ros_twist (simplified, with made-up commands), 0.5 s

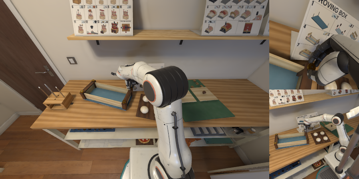R 683 198 1010, 0 1 -100, 90 -44 -1, 19, tips 21 46 176, 34 87 178, 9 86 178, -14 58 82, -31 58 74. Base. Head 0 44. Camera 24 158 1615, 72 0 -70, 0 -100 0

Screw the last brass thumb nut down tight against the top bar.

twist: {linear: {x: 0.002, y: 0.000, z: 0.001}, angular: {x: -0.01, y: 0.00, z: -1.64}}
gripper: {position: 0.005}
thumb: {thumb_x: 0.000, thumb_y: 0.003, thumb_z: 0.000}
index: {index_x: -0.002, index_y: -0.001, index_z: 0.001}
middle: {middle_x: 0.000, middle_y: -0.002, middle_z: -0.001}
ring: {ring_x: -0.002, ring_y: 0.004, ring_z: -0.003}
little: {little_x: -0.001, little_y: 0.002, little_z: -0.002}
cmd_vel: {linear: {x: 0.000, y: 0.000}, angular: {z: 0.000}}
head: {pan: 0.00, tilt: 0.00}
